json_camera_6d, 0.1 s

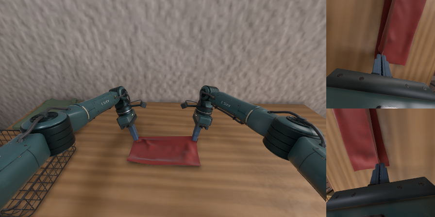R 142 132 644, -21 92 32, 5 -32 95, 2. L -126 131 654, 30 91 29, -3 31 -95, 2. Base. Head 0 34. Camera 1312, 0 -83 -56
{"right": {"position": [0.142, 0.132, 0.644], "rotation": [-0.976, -0.216, -0.026, 0.046, -0.322, 0.946], "gripper": 0.002}, "left": {"position": [-0.126, 0.131, 0.654], "rotation": [0.954, -0.274, -0.125, -0.035, 0.310, -0.950], "gripper": 0.002}, "base": [0.000, 0.000, 0.000], "head": [0.002, 0.600]}

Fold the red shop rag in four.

{"right": {"position": [0.142, 0.128, 0.643], "rotation": [-0.976, -0.216, -0.023, 0.046, -0.307, 0.951], "gripper": 0.000}, "left": {"position": [-0.129, 0.129, 0.654], "rotation": [0.923, -0.357, -0.146, -0.035, 0.299, -0.954], "gripper": 0.002}, "base": [0.000, 0.000, 0.000], "head": [0.002, 0.600]}
